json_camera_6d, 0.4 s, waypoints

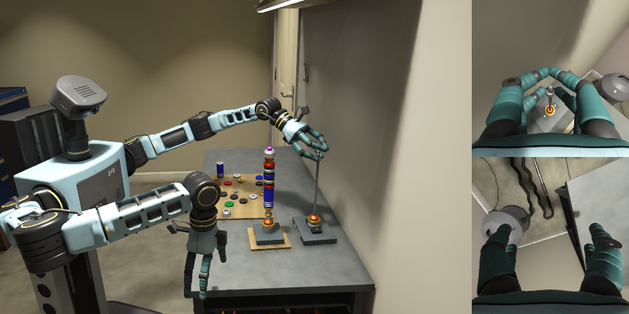R -69 276 813, 2 93 36, 31 -35 88, 112, tips 19 -66 131, 19 66 131, -19 66 131, -19 -66 131. L 257 -15 1044, 69 65 -33, -62 30 -72, 0, tips 19 5 131, 19 -8 130, -19 -14 131, -19 15 131. Base. Camera 658, -2 -93 -36
{"right": {"position": [-0.069, 0.276, 0.813], "rotation": [-0.951, -0.096, 0.295, 0.310, -0.351, 0.884], "gripper": 0.112, "thumb": [0.019, -0.066, 0.131], "index": [0.019, 0.066, 0.131], "middle": [-0.019, 0.066, 0.131], "ring": [-0.019, -0.066, 0.131]}, "left": {"position": [0.257, -0.015, 1.044], "rotation": [0.371, -0.702, -0.608, -0.624, 0.297, -0.723], "gripper": 0.000, "thumb": [0.019, 0.005, 0.131], "index": [0.019, -0.008, 0.130], "middle": [-0.019, -0.014, 0.131], "ring": [-0.019, 0.015, 0.131]}, "base": [0.000, 0.000, 0.000]}

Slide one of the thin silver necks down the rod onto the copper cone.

{"right": {"position": [-0.069, 0.276, 0.813], "rotation": [-0.951, -0.097, 0.295, 0.310, -0.351, 0.883], "gripper": 0.112, "thumb": [0.019, -0.066, 0.131], "index": [0.019, 0.066, 0.131], "middle": [-0.019, 0.066, 0.131], "ring": [-0.019, -0.066, 0.131]}, "left": {"position": [0.259, 0.115, 1.094], "rotation": [0.371, -0.702, -0.608, -0.625, 0.295, -0.723], "gripper": 0.000, "thumb": [0.019, 0.003, 0.130], "index": [0.019, -0.005, 0.129], "middle": [-0.019, -0.009, 0.130], "ring": [-0.019, 0.010, 0.130]}, "base": [0.000, 0.000, 0.000]}
